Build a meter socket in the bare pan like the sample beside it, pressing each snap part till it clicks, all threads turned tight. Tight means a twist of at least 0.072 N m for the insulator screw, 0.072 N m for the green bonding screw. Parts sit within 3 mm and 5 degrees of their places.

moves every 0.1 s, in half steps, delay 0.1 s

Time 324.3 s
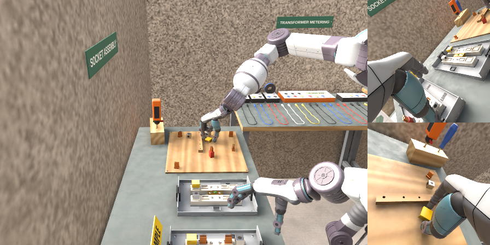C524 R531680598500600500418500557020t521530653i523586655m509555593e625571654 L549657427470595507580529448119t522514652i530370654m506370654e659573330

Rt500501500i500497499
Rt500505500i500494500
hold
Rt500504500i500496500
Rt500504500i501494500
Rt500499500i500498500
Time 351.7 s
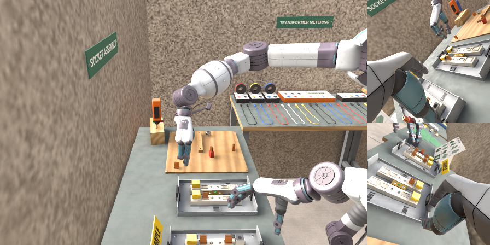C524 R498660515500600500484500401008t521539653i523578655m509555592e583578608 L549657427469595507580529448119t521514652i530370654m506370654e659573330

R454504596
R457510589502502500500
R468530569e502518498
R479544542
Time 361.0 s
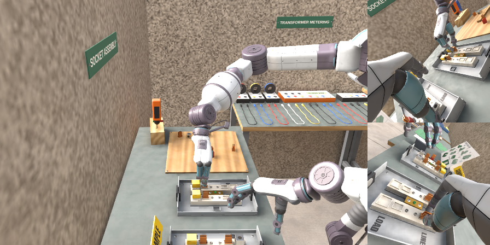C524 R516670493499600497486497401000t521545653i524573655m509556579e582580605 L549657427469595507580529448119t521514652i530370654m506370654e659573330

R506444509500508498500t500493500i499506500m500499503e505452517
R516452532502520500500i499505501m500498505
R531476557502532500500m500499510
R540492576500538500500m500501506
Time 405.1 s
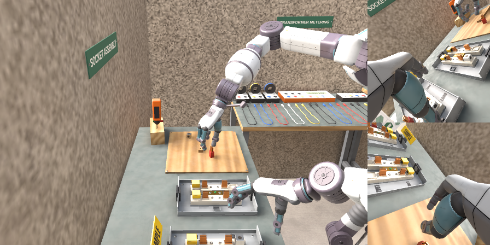C524 R524661549500600499416499446018t521531653i523584655m508554593e612560645 L549657427470595507580529448119t521514652i530370654m506370654e659573330

R469502607502540500500e543510535
R469502609502540500500e538510530
R469500607502540500500e535510526
R471500607502540500500e533508523
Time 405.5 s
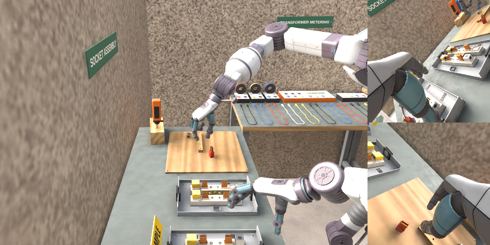C524 R519661568500600500405500468018t521531653i523584655m508554593e618562650 L549657427470595507580529448119t521514652i530370654m506370654e659573330

R471498607502540500500e528506519
R471502607502540500500e523506516
R469502607500540502500e519508513
R469500607500540502500e516506509
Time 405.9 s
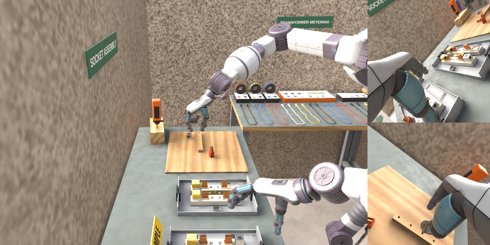C524 R513661589501600500400501495018t521531653i523584655m508554593e624563654 L549657427470595507580529448119t522514652i530370654m506370654e659573330

R471510601502540500500e507508505
R478528579502536500500e496516499
R485546550502528500500e489522494
R492540526502516500500
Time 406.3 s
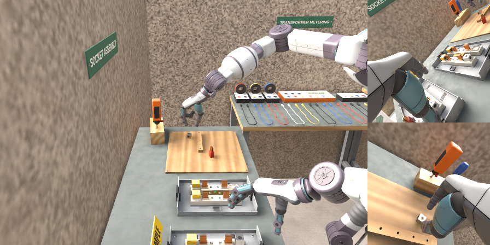C524 R508664608501600500402501521018t521531653i523585655m508554593e626565655 L549657427470595507580529448119t522514652i530370654m506370654e659573330

R494522511502508502500
hold
R500504500500502500500
hold
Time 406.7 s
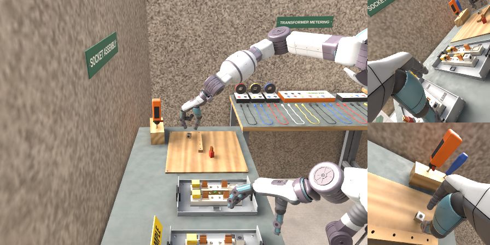C524 R507669610500600500404500527018t521531653i523584655m508554593e625568654 L549657427470595507580529448119t521514652i530370654m506370654e659573330

hold
hold
R493516495
R489532494
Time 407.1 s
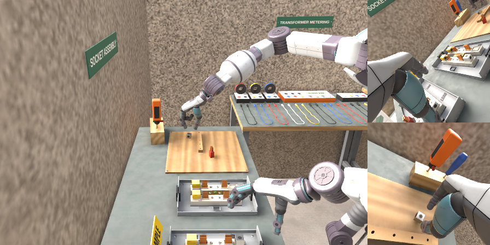C524 R506669610501600500404500527018t521531653i523584655m508554593e624568654 L549657427470595507580529448119t521514652i530370654m506370654e659573330

R491542494
R496538499
R500528500
R502522500e493504495
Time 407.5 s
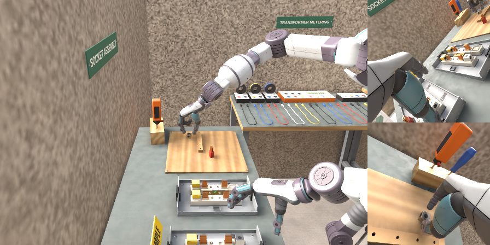C524 R505676609501600500404501527018t521531653i523585655m508554593e622571652 L549657427470595507580529448119t522514652i530370654m506370654e659573330

R500514500
hold
R500504500
hold
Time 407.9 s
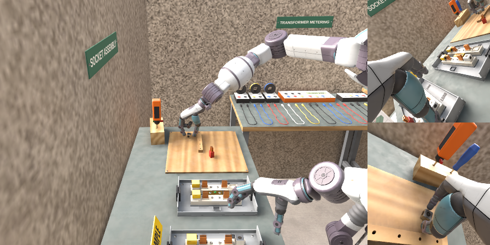C524 R505679609501600500404500527018t521531653i523584655m508554593e621572652 L549657427470595507580529448119t521514652i530370654m506370654e659573330

hold
hold
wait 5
Rt500502501i501496500
Rt500504501i501494500
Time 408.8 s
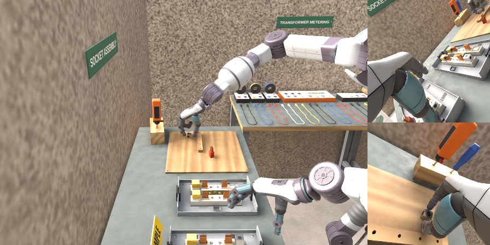C524 R505679609501600500404500527018t521531653i523584655m508554593e621572652 L549657427470595507580529448119t521514652i530370654m506370654e659573330

Rt500504500
Rt500506500i500494500
Rt500506500i500494500
Ri501494500
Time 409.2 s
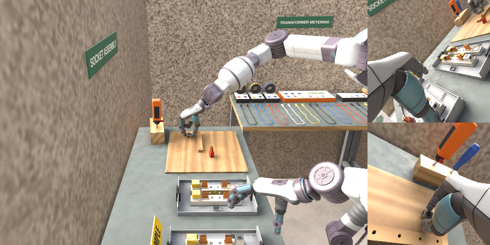C524 R505679609501600500404500527009t522536653i523578655m508554593e621572652 L549657427470595507580529448119t522514652i530370654m506370654e659573330

Rt500501499i500497499
R500500500t500505498i501494498m500500498
Rt501507497i501493497m500499496
Ri501494498
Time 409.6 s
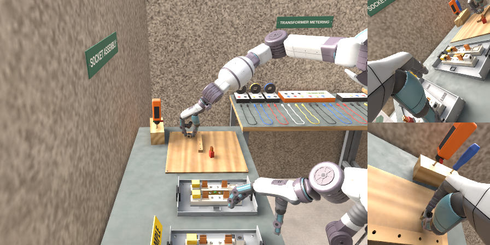C524 R505679609501600500404500527008t521537653i524576655m508554593e621572652 L549657427470595507580529448119t521514652i530370654m506370654e659573330

R500488498500498500500t501508498i501493498m500500496
R502466498500494500500m500500496
R504444487500484500500m500500496
R512432467500472500500m500500496
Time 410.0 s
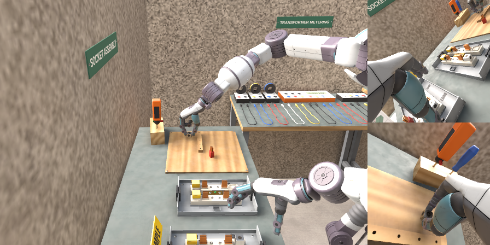C524 R505675609500600500403500524007t521538653i524575655m508554587e622570653 L549657427470595507580529448119t521514652i530370654m506370654e659573330

R518438444500464500500e514464510
R525456426500462498500m500500496e505468503
R529476413500460498500e495478497
R530490407500460498500m500500496e491488494
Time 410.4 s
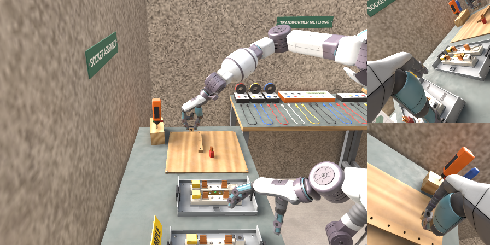C524 R509664597500600501400500500007t521538653i524576655m509554583e624564654 L549657427470595507580529448119t522514652i530370654m506370654e659573330

R530496407500460498500e486492490
R532500407500462498500m500501498e481492487
R532500407498462500500e479492484
R532502407498460500500e476490482
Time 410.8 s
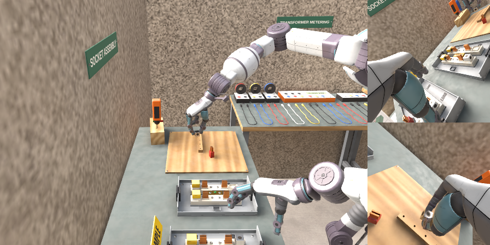C524 R515663579501600501404501473007t521538653i524576655m509554579e621562652 L549657427470595507580529448119t522514652i530370654m506370654e659573330

R532502405498460498500
R532504407500460498500
R530500407500462498500
R532500407500462498500e462486468
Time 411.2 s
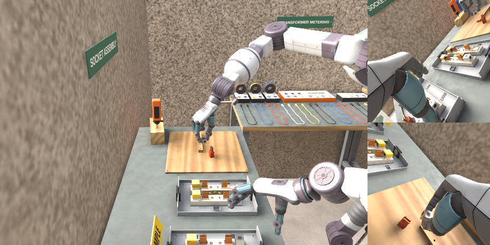C524 R521663560500600501415501448007t521538653i524576655m509555579e615561647 L549657427470595507580529448119t522514652i530370654m506370654e659573330

R532500407498462498500e459484465
R532500407498460500500e459488463
R530500407500460500500
R532500407500460498500
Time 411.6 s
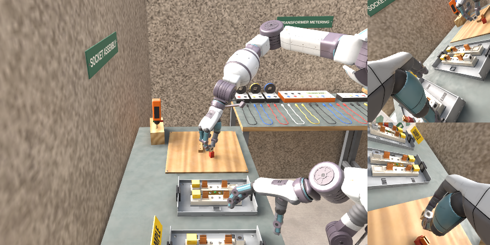C524 R528663542500600501432501427007t521538653i524576655m509555579e607559640 L549657427470595507580529448119t521514652i530370654m506370654e659573330

R532500407500462498500
R532502407500462498500e457508455
R532500407498462498500e457512453
R532500407498460498500e459518453
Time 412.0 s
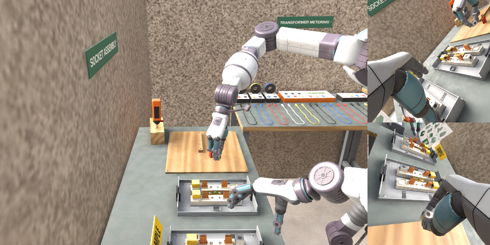C524 R533663525500600502450502413007t521538653i524576655m509555579e600560633 L549657427470595507580529448119t522514652i530370654m506370654e659573330

R532502407500460498500e459526451
R530498405500460500500e457528445
R530504409500462500500e459532444
R531512413500462500500e461538442
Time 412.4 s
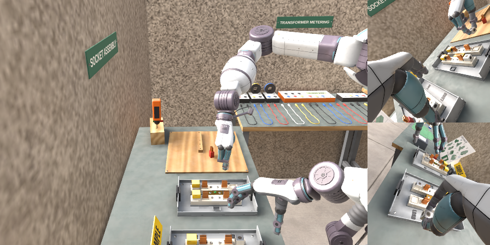C524 R539663507500600501476502403007t521538653i524576655m509555579e591564623 L549657427470595506580529448119t521514652i530370654m506370654e659573330

R524524431500468500500e469540451
R513536459498478498500e482540467
R504536487498490498500e493532485
R502522498498496500500e499522496
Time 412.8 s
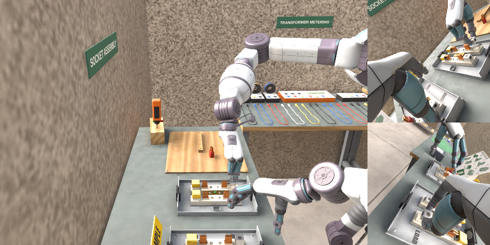C524 R544669493501600501499501400007t521538653i524576655m509555579e585572612 L549657427470595507580529448119t521514652i530370654m506370654e659572330

R502512500e500512498
R500504500
R500500500500500500500
R500500500
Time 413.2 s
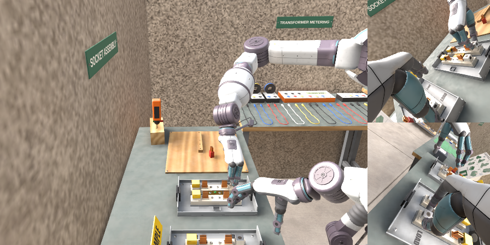C524 R544671492500600501500501400007t521538653i524576655m509555579e585574612 L549657427469595507580529448119t521514652i530370654m506370654e659573330

hold
hold
R498504502496502499500
R496508503492504499500
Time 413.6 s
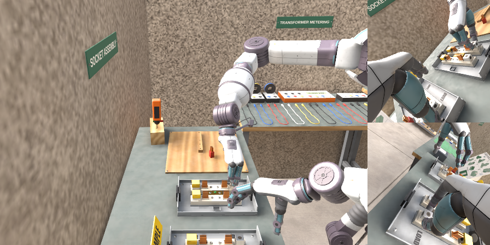C524 R544671492500600500500500400007t521538653i524576655m509555579e585574612 L549657427470595507580529448119t522514652i530370654m506370654e659573330

R496512503
R498508500496502501500
R500506498
R502506498
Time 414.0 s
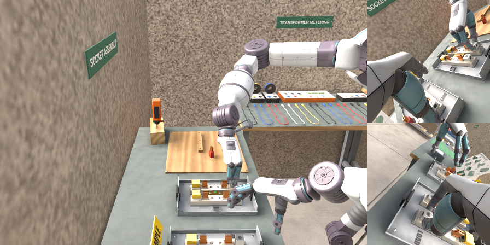C524 R544673493501600497498497400007t521538653i524576655m509555579e586578614 L549657427470595507580529448119t522514652i530370654m506370654e659573330

R500506500
R500506500
hold
hold
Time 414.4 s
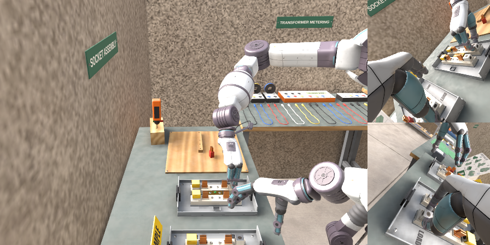C524 R544674492500600497498497400007t522538653i524576655m509555579e586578614 L549657427470595507580529448119t522514652i530370654m506370654e659573330

R500502500
hold
Rt502507499m500501499
hold
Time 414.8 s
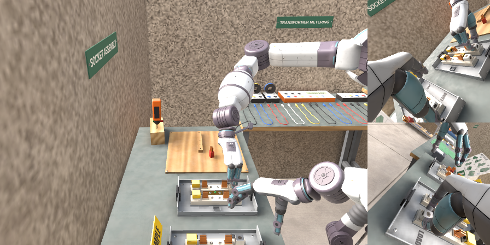C524 R544674492500600497498497400007t522538653i524576655m509555579e586578614 L549657427470595507580529448119t522514652i530370654m506370654e659573330

R500502500500502500500t503515496i503484495m500500502
R500502500500506500500t504527491i505473490
R500504502t505536486i507465484m500500502
R500506502m500500499
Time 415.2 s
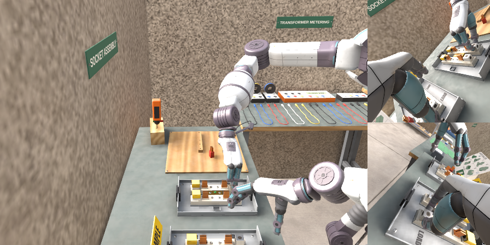C524 R544674492500600497495497400005t522539653i525574655m509555581e586577614 L549657427470595507580529448119t521514652i530370654m506370654e659573330

R500508502i505465484
R498512500m500500498
R498518500
R500524500
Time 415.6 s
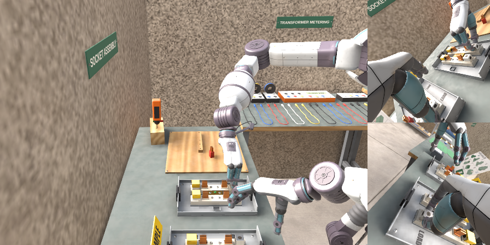C524 R544674492500600496495496400005t522539653i524574655m509555579e586578614 L549657427469595507580529448119t521514652i530370654m506370654e659573330

R500530502t504535486e497510496
R500536502
R498538502
hold
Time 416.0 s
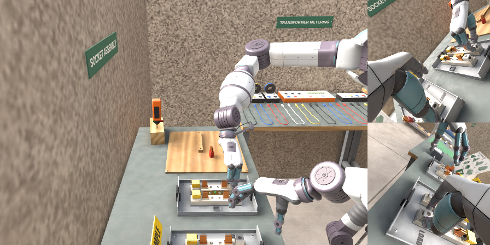C524 R544674492500600496495496400005t521540653i524574655m509555579e586578614 L550657427469595507580529448119t521514652i530370654m506370654e659573330

hold
hold
R498524500
R500514500
R498506500
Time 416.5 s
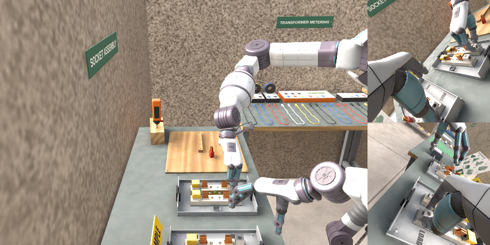C524 R544674492500600496495496400005t521540653i524575655m509555579e586578614 L550657427469595507580529448119t522514652i530370654m506370654e659573330

R498500500500500500500
hold
R498500500
hold
